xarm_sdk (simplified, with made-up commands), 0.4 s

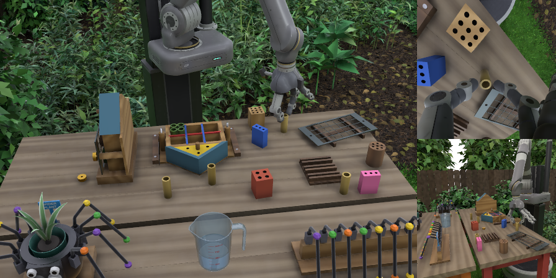R 446 216 79, -3 7 -100, -39 92 7, 30, tips 0 -29 175, 30 124 157, 0 25 178, -30 123 158. Base. Camera 1534 -568 863, -76 34 -56, 43 90 -4
arm.set_servo_cartesian([446.5, 216.1, 78.6, 175.9, 0.1, -157.1])
arm.set_gripper_position(170)
arm.move_thumb(0.0, -28.9, 175.4)
arm.move_index(30.3, 124.5, 157.2)
arm.move_middle(0.0, 24.8, 178.1)
arm.move_ring(-30.3, 123.2, 158.4)
base.move(0.0, 0.0, 0.0)

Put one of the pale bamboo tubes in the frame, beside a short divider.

arm.set_servo_cartesian([447.1, 215.6, 75.4, 175.9, 0.3, -157.1])
arm.set_gripper_position(38)
arm.move_thumb(0.0, -21.3, 176.1)
arm.move_index(30.3, 123.9, 157.8)
arm.move_middle(0.0, 16.9, 178.1)
arm.move_ring(-30.3, 125.4, 156.9)
